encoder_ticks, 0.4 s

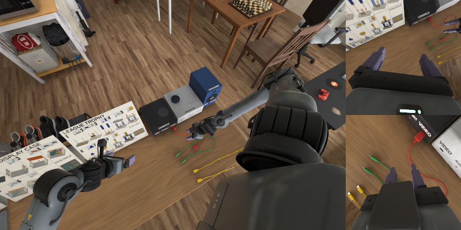R joints -24 68 -44 105 3 -18 50, 244 -358 92, 43 20 -88, 43 -90 0, 41. L joints 66 25 -81 102 -66 -19 -90, 443 -33 337, 11 -42 -90, -92 -39 7, 94. Torso joints 708. Base. Camera 191 -54 980, 22 -39 -90, -87 -50 0
1772,2819,1552,3244,2079,1844,2613,41,2802,2331,1126,3211,1296,1829,1028,94,708,0,0,2048

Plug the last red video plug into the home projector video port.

1778,2862,1519,3224,2036,1959,2485,41,2803,2331,1126,3211,1295,1829,1028,94,708,0,0,2048
